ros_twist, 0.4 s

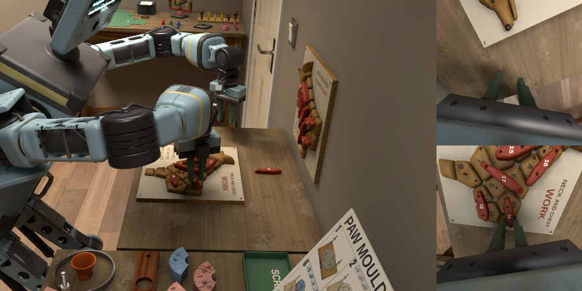R 477 -128 63, 0 0 -100, 93 36 0, 18. L 572 207 78, 0 1 -100, -82 58 0, 34. Camera 465 -1131 695, 6 88 -47, 100 -4 6

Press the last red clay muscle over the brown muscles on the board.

right_twist: {linear: {x: 0.034, y: -0.245, z: 0.039}, angular: {x: 0.00, y: 0.00, z: 0.00}}
right_gripper: {position: 0.070}
left_twist: {linear: {x: 0.097, y: -0.195, z: -0.014}, angular: {x: 0.11, y: -0.12, z: -0.78}}
left_gripper: {position: 0.034}
